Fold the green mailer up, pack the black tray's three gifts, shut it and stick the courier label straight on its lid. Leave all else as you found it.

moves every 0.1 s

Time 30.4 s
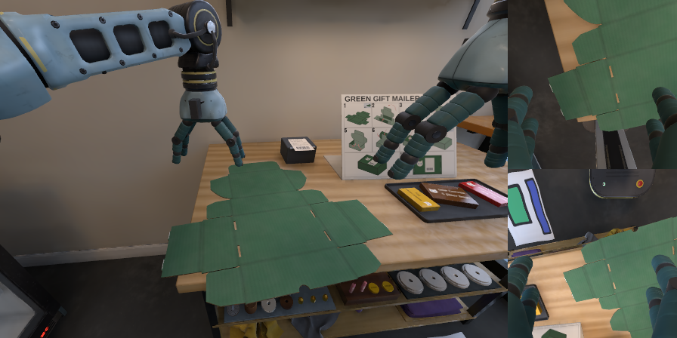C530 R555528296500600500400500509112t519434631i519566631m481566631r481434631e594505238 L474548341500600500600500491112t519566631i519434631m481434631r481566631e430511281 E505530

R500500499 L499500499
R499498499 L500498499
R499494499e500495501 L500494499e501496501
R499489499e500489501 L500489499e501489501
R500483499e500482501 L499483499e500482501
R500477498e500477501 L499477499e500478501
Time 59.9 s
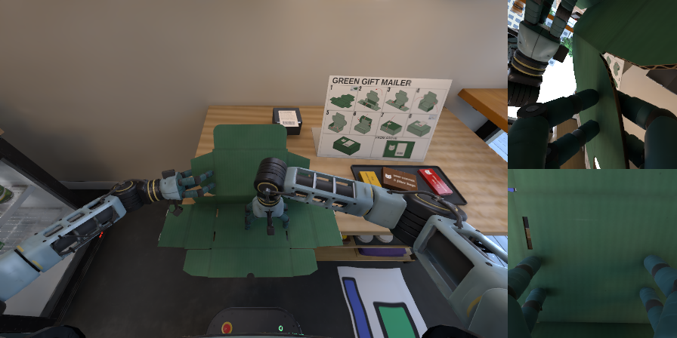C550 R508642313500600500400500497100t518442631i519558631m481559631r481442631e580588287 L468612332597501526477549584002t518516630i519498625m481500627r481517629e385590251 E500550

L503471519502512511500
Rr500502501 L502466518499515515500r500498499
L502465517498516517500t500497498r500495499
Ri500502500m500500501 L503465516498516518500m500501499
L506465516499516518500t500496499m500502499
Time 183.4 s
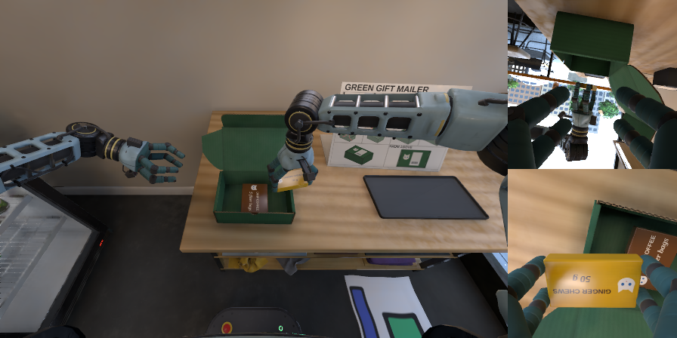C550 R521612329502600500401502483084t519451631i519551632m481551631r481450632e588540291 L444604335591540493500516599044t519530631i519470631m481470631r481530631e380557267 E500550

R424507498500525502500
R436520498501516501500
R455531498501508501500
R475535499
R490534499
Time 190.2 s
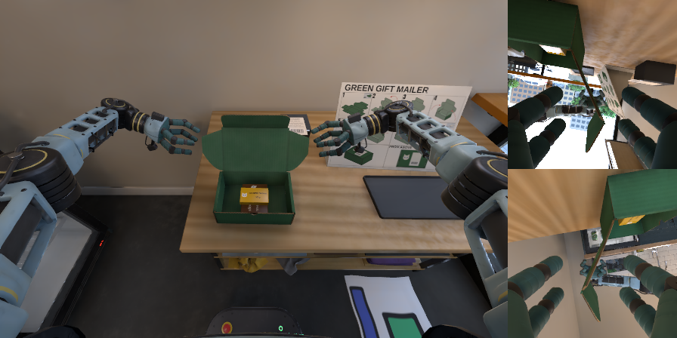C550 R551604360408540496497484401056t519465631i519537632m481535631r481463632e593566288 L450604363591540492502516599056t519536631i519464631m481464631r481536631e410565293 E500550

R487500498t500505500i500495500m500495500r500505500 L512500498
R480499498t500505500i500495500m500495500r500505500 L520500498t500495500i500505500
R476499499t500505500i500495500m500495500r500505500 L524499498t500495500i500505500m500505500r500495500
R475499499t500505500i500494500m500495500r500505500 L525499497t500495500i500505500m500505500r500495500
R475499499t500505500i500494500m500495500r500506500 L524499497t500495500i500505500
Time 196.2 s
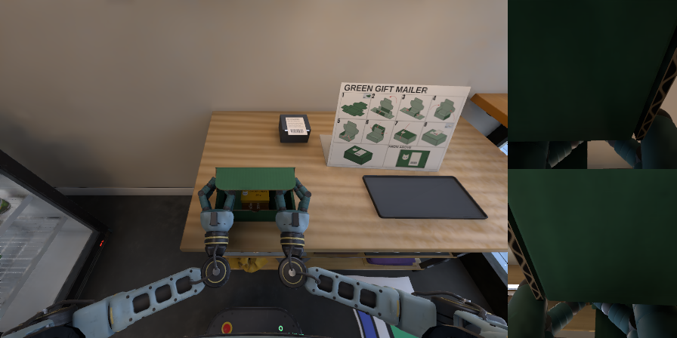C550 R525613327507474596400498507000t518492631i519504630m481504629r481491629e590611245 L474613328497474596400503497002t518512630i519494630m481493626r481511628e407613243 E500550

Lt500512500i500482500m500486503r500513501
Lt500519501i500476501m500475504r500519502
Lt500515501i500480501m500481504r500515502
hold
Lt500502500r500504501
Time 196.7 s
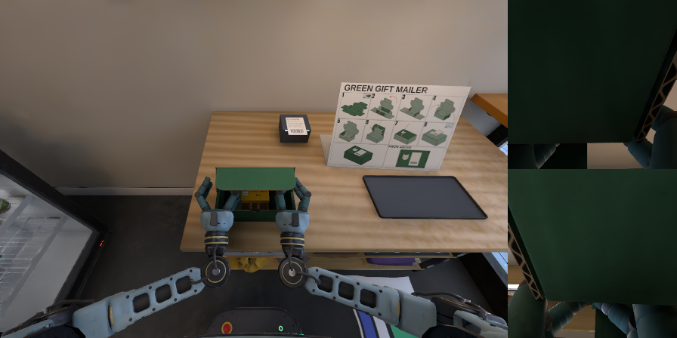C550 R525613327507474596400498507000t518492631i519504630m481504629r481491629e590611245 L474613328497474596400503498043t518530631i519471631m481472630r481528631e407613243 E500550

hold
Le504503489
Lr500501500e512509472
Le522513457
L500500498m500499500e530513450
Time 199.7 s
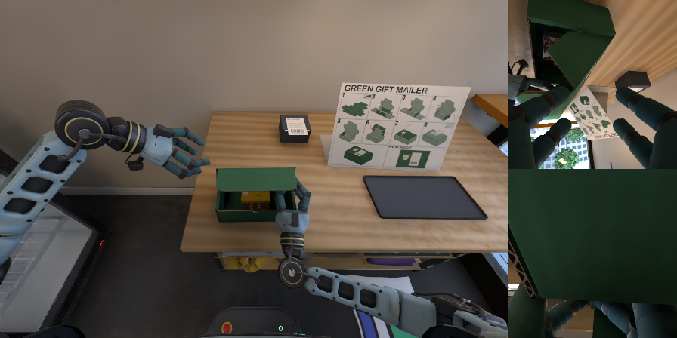C550 R525613327507474596400498506000t518492630i519505631m481504629r481491629e590611245 L464588331564569533467486593044t518530631i519470631m481470631r481530631e385584260 E500550

L558480490483525524500
Ri499474484m500473480 L567490492487521520500
L575500494490515516500
L580507495492512512500
L572512496494509509500
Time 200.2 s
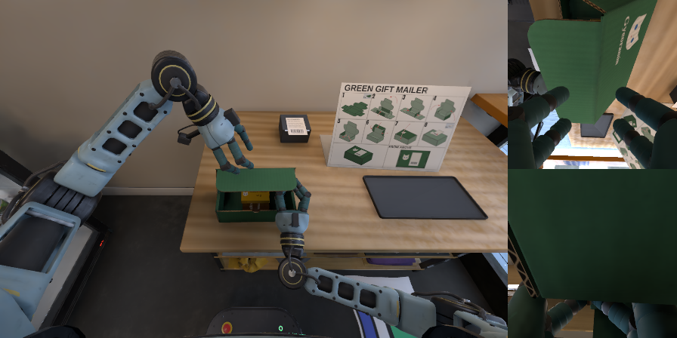C550 R525613326507474596400498506000t518492630i519505631m481504629r481491629e590611245 L495586327545589499499502600044t518530631i519470631m481470631r481530631e412577291 E500550

L548519497497506505500
L523525498
L506529499
L500526499
L499517499
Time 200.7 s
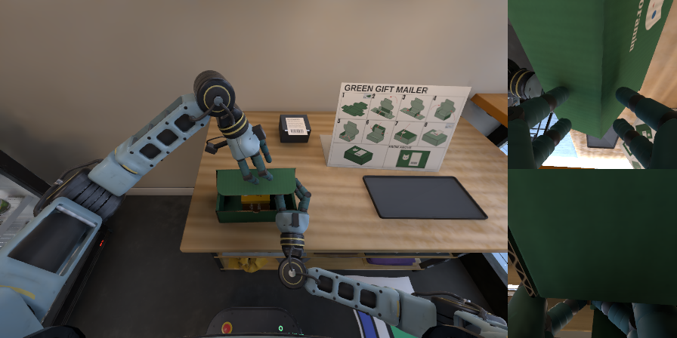C550 R525614326507474596400498506000t518492630i519505631m481504629r481491629e590611245 L504596326542591495502504600044t518530631i519470631m481470631r481530631e421578293 E500550

L500508499
hold
hold
hold
Rt500513493i500483491m500483490r500513494
Rt500502499i500497499m500497499r500502499
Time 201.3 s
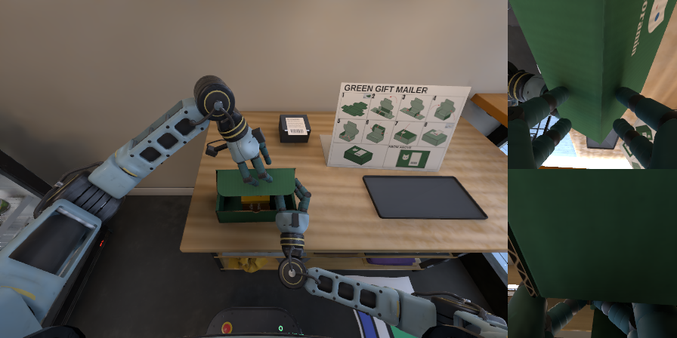C550 R525614326507474596400498506000t518492630i519505631m481504629r481491630e590611245 L504598326542590495502504600044t518530631i519470631m481470631r481530631e421579293 E500550

Rt500498500i500502500m500502500r500498500 Li500500501
Rt500497500i500504500m500504500r500497500
Rt500493500i500512500m500509500r500492500
Rt500487500i500516500m500516501r500486501
Rt500487500i500512500m500513502r500487501 Li500501500
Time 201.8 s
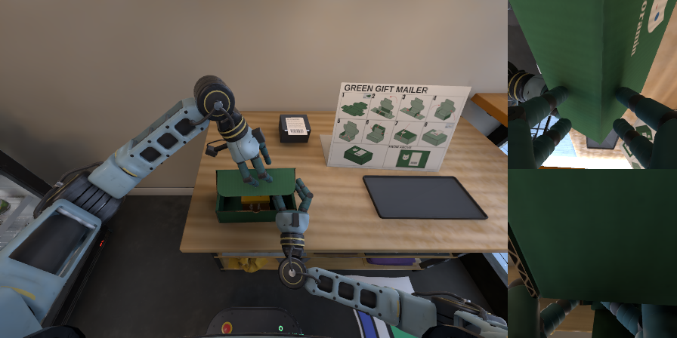C550 R525614326507475597400497506021t518480631i519518631m481516630r481480630e590611245 L504598326542590495502504600045t518530631i519469632m481470631r481530631e421579293 E500550

Rt500494500r500494501
Rt501500500r500500501
Rt500502500r500502500
R500501495m500501500
R501503484498499500500 Li500502499
R501505473496497500500
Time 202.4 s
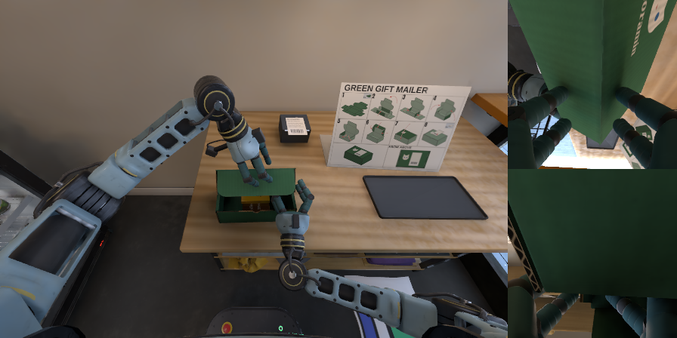C550 R525614325506475597400497506028t518478631i519522631m481521631r481478631e591611244 L504598326542590495502504600045t518530631i519469631m481470631r481530631e421580293 E500550

R502507466495497500500
R510507467495492500500
R528506475497482500500
R544503489495474500500
R548500507487474503500
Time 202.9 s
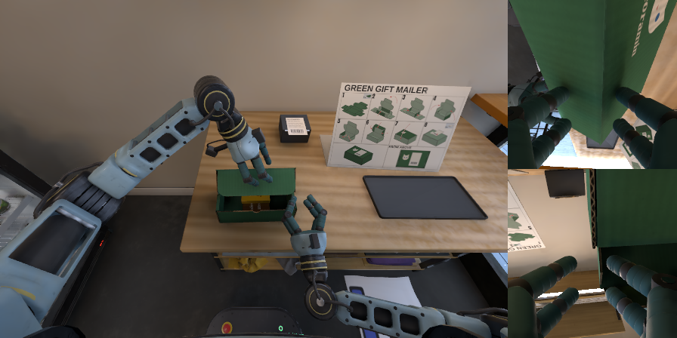C550 R532617314488482598401497488028t518478631i519522631m481522631r481478631e607600238 L504598326542590496502504600044t518530631i519470631m481470631r481530631e421580293 E500550

R543496522478479504500 Li500501500
R535493533471485505500
R527493534466488506500
R516495527464489506500
R507496518465490506500
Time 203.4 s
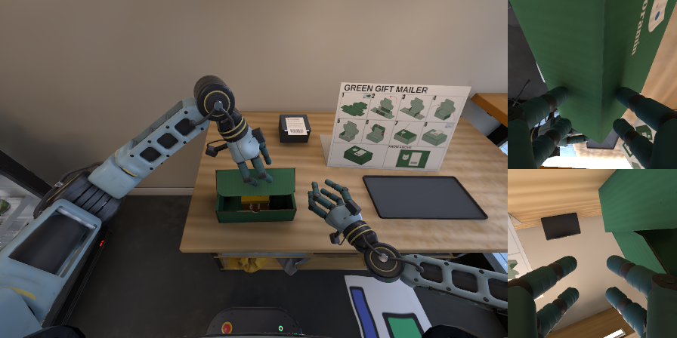C550 R546617325465520591407479469028t518478631i519522631m481522631r481478631e623570239 L503598326542590495502504600044t518530631i519470631m481470631r481530631e420580293 E500550

R501497511469491505500
R498497508472492505500
R498498507474492504500 Li500501501
R496498505475493505500
R495499502476493505500
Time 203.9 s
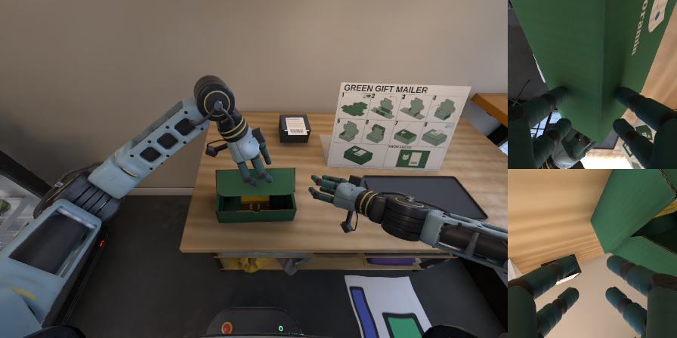C550 R547617330453552571413460471028t518478631i519522631m481522631r481478631e624561241 L503598326542591496502504600044t518530631i519470631m481470631r481530631e420579293 E500550

R492501499474492505500 Li500501500
R488503495470491505500
R484504491466489506500
R482504488464488507500
R482504488463488507500
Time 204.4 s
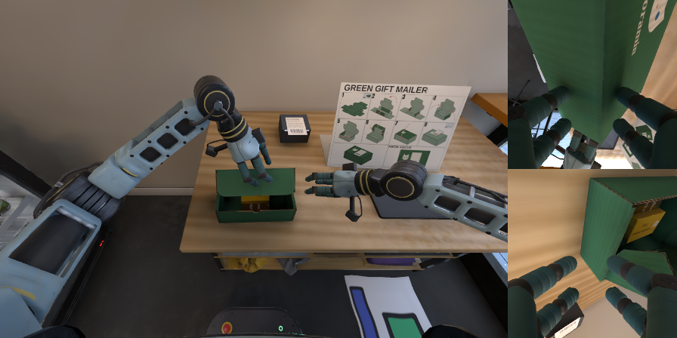C550 R542619328441572537420443483028t518478631i519522631m481522631r481478631e622564249 L503598326542591496502504600044t518530631i519470631m481470631r481530631e420579293 E500550

R482505488463488507500
R482508490467489506500
R480514492478493504500e482516530
R482520495
R488523497 L499500499
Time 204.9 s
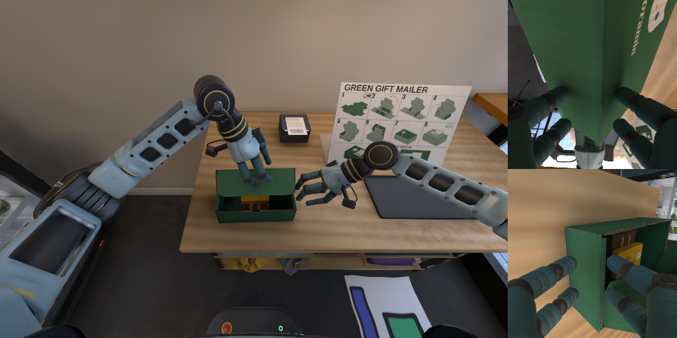C550 R535624324433574499426433498028t518478631i519522631m481522631r481478631e615571262 L503597326542591495502504600044t518530631i519470631m481470631r481530631e420579292 E500550

R494521498
R498514498500500499500 Li500501499
R499508498
hold
hold
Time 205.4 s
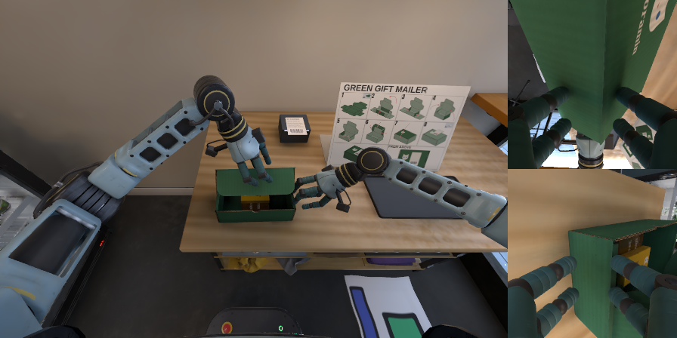C550 R534628324432573499427432498032t518478631i519525631m481525631r481478631e614573263 L503598326542591496502504600044t518530631i519470631m481470631r481530631e420580293 E500550

Ri500495499
Rm500496500 L499500500501500500500
Ri500494499m500495500 L499505498507499500500
Ri500493499 L500511495514497500500
Rm500494500 L500517492520497500500i500501501
Ri500492499 L500519490522497500500e484516485
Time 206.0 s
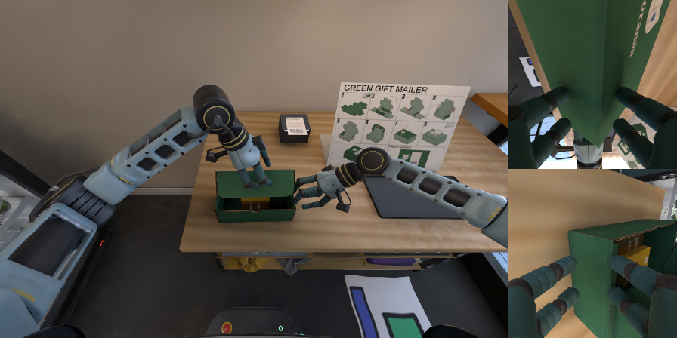C550 R534628324432573499427432498031t518478631i519525631m481524631r481478631e614573263 L504600325542590509500491600044t518530631i519470630m481470631r481530631e417581291 E500550

L500521491523498500500
Ri500492499m500494500 L500521491524499500500i500500501
Ri500492500 L500523492524500500500
Ri500491500m500493500 L500524492524501500500
L500526492524501501500
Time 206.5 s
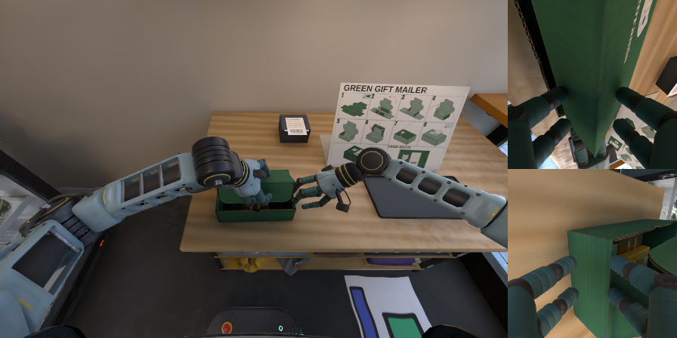C550 R534628324432573499427432498030t518478631i519524632m481523631r481478631e614573264 L504609322541582539498457590045t518530631i519469632m481470631r481530631e410588284 E500550

L499525491523500501500
L499519491512500500500i500502500
R499506499i500491498m500493499 L499511492497500499500
R507492501500502499500i500490498 L500505494485500499500
R516476505502506500500 L500502495479500499500t500499500
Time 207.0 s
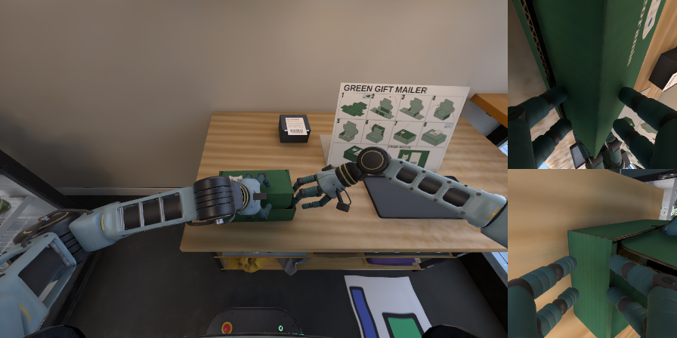C550 R534627324432573499427432499028t518478631i519522632m481522632r481478631e614573263 L504616319541577548498448585049t518533631i519467632m481470631r481530631e408592280 E500550

R518472516505515504500 L500501495478500500500t500495499i500509498m500505499r500494499
R513479525509524508500i500502500m500502500 L500501494477500500500t500493499i500511498m500509499r500491499
R507491532511531511500i500506500m500504500 L500501493477500499500t500498500i500499499m500499500r500501500
R505497537512534512500i500507501m500505500 L499502494477500499500i500496500m500496501
R504500539513535513500 L499507495477500499500t501499501
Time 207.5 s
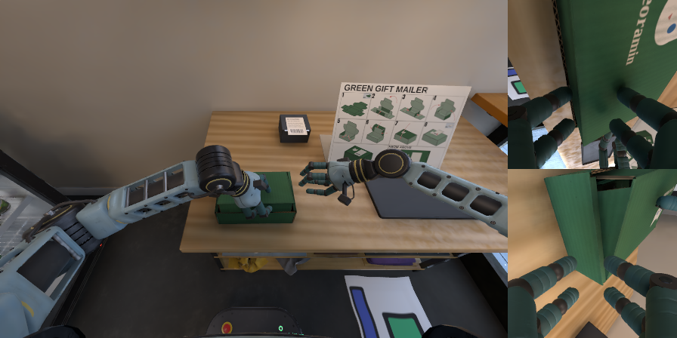C550 R539620336430564531437424514026t518478631i519520631m481520631r481478631e619569256 L504617316542589521498478598044t518532631i519472631m481473630r481527631e411591282 E500550

R504501539513536512500 L499513495478500499500t501497500
R501500535513533512500 L500514496483500499500
R498497530512529512500e491531496 L499513497t500496499
R496496528512527512500e481554489 L499510498
R499496532512530512500e465577482 Lt500497500
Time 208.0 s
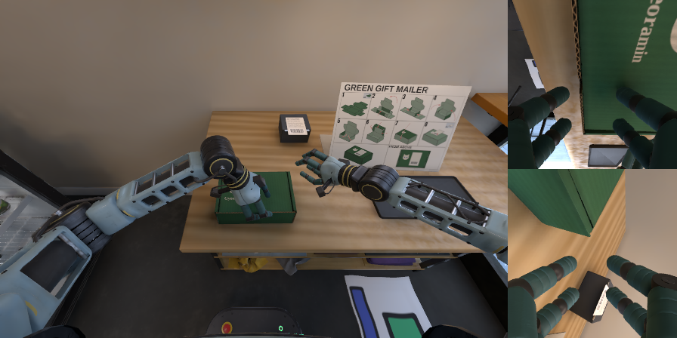C550 R540620351444545569459412524028t518478631i519522631m481522631r481478631e616578254 L504621314542591502498499600044t518530631i519470631m481470631r481530631e413592283 E500550

R503498537513535513500e445591478 L499502498
R507500540514538514500e422595477 L500488499
R509501541513539514500e400588479 L496474501
R509501540513540513500e380572485 L484468507501500499500t500499500
R506503535511537512500e373549492 L470473514502500500500t500501500
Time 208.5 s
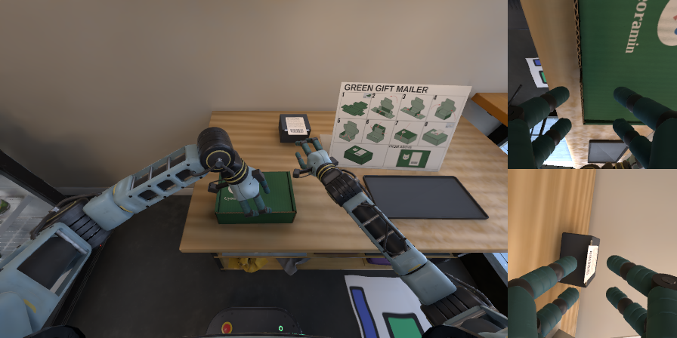C550 R542618370478521595489402519028t518478631i519522631m481522631r481478631e585613247 L502615315542591502498499600042t519528631i519470631m481470631r481530631e413589284 E500550

R502505521507526508500 L459481520503500500500t500502500
L453485523503500500500
L451487524504500500500
R501501499 L451487524504500500500
L451488524504500501500
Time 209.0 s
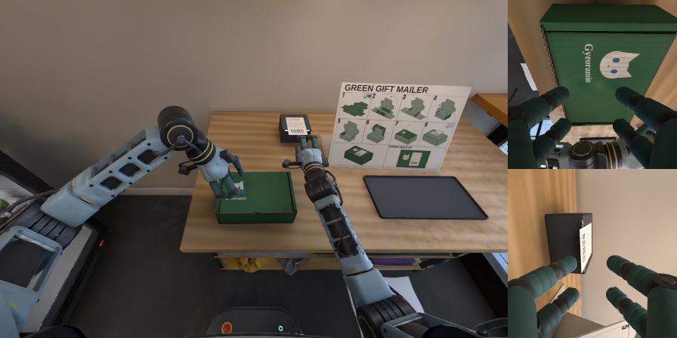C550 R543619375499514599499401514028t518478631i519522631m481522631r481478631e562619247 L484608325543590506498494600044t519530631i519470631m481470631r481530631e401584280 E500550

L454489522503500501500
L468492515
hold
L496498502501500500500
hold
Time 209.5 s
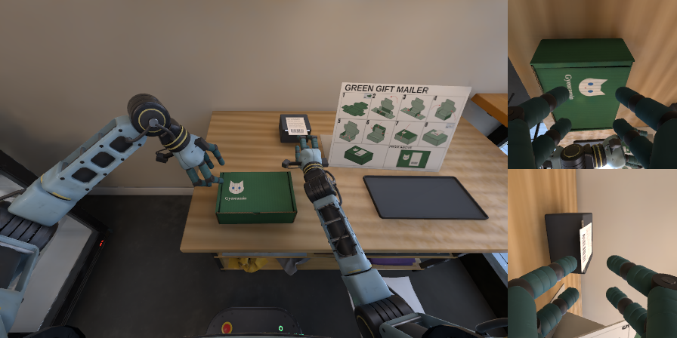C550 R543619375499514599499401514028t518478631i519522631m481522631r481478631e562619247 L471605331542590508498492600044t519530631i519470631m481470631r481530631e396581277 E500550

hold
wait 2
L501500498
R502499500
hold
hold
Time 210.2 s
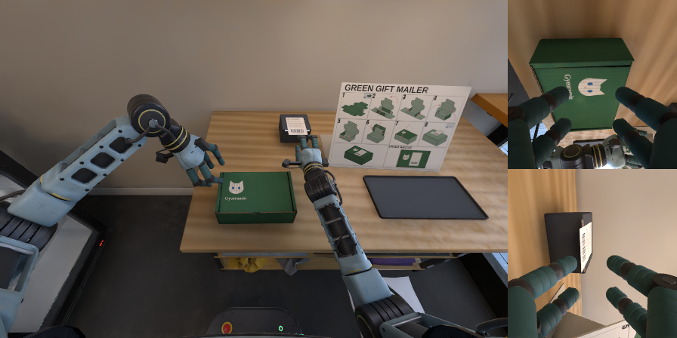C550 R544619375499514599499401514028t518478631i519522631m481522631r481478631e562619247 L471605331542590509498491600044t519530631i519470631m481470631r481530631e395581277 E500550

hold
R501501501
R501508514500501500500 L500499498
R500515528
R499520540501501500500
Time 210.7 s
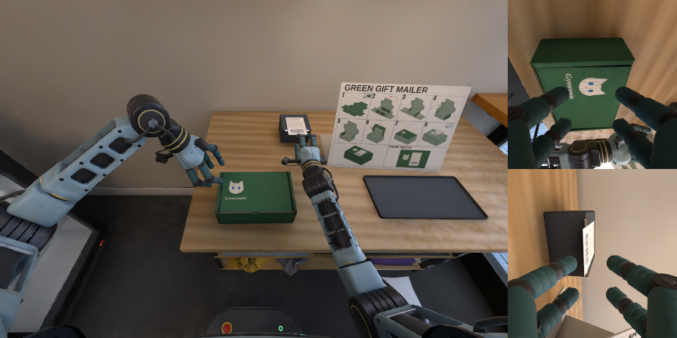C550 R544622382500514599499401514028t518478631i519522631m481522631r481478631e560618251 L471605331542590509498491600044t519530631i519470631m481470631r481530631e395581277 E500550

R499519544
R498513536
R498506525499500501500
R499502516
R500500513
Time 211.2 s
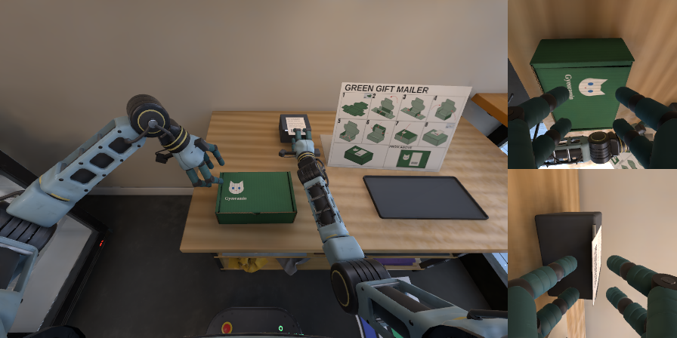C550 R544627395501513599500401513028t518478631i519522631m481522631r481478631e552613263 L471605331542590509498491600044t519530631i519470631m481470631r481530631e395581277 E500550

hold
R500499504
hold
hold
hold
Rt500504500i500495500m500495500r500504500
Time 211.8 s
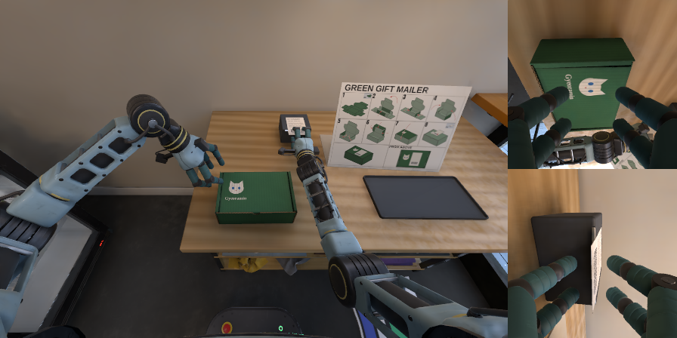C550 R543627397501514599500401514028t518478631i519522631m481522631r481478631e551611266 L471605331542590509498491600044t519530631i519470631m481470631r481530631e395581277 E500550

hold
R501499499t500504500i500495500r500504500
Rt500504500i500495500m500495500r500504500
Rt500504500i500495500m500495500r500504500
Rt500504500i500495500m500495500r500504500
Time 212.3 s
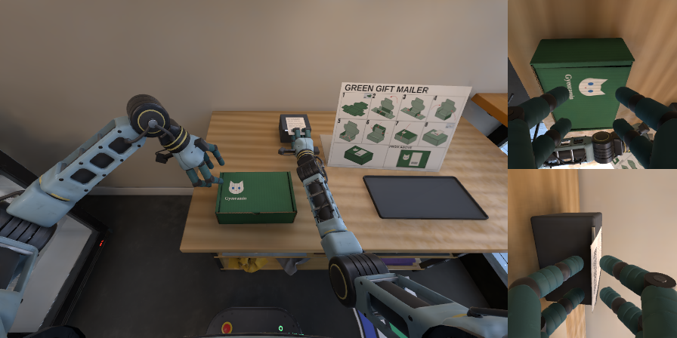C550 R543627397501514599500401514013t518485631i519514631m481515631r481484631e551611266 L471605331542590509498491600044t519530631i519470631m481470631r481530631e395581277 E500550

Rt500504500i500495500m500495500r500504500
Rt500504500i500495500m500495500r500504500
Rt500504500i500495500m500495500r500504500
Rt500504500i500495500m500495500r500504500
Rt500504500i500495500m500495500r500504500
